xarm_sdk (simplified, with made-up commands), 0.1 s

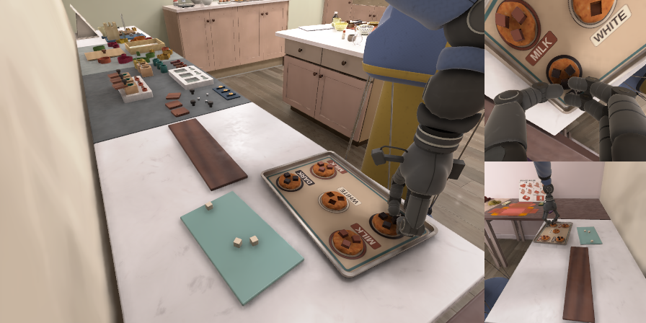R 694 130 804, 0 0 -100, -95 -32 0, 3, tips 0 -15 159, 15 14 160, -15 9 159. Camera 1164 145 1219, -60 -55 -58, -66 75 -5
arm.set_servo_cartesian([693.9, 130.5, 803.8, -180.0, 0.3, -71.5])
arm.set_gripper_position(19)
arm.move_thumb(0.0, -14.8, 158.9)
arm.move_index(15.2, 13.7, 160.0)
arm.move_middle(-15.2, 8.6, 158.9)

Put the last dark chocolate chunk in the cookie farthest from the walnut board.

arm.set_servo_cartesian([693.5, 131.4, 801.1, -180.0, 0.3, -71.5])
arm.set_gripper_position(0)
arm.move_thumb(0.0, -11.8, 157.3)
arm.move_index(15.2, 9.1, 157.5)
arm.move_middle(-15.2, 9.1, 158.8)
